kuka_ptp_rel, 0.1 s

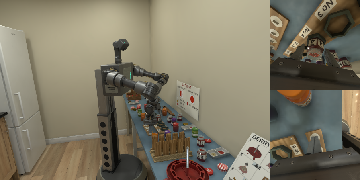R joints 80 18 -125 112 -57 -23 64, 376 -162 28, 0 0 -100, -90 -44 0, 0. L joints 74 17 -114 119 -62 -46 153, 400 80 67, 30 -19 -93, 54 84 0, 67. Torso joints 815. Base. Camera 658 -1388 692, -31 93 -22, 95 30 -5

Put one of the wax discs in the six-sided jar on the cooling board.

R: PTP_REL {A1 0.09, A2 0.02, A3 0.05, A4 0.16, A5 -0.07, A6 0.01, A7 0.13}
R: GRIP(0.0)
L: PTP_REL {A1 0.21, A2 -0.21, A3 0.03, A4 0.23, A5 -0.43, A6 0.07, A7 0.65}
L: GRIP(71.1)
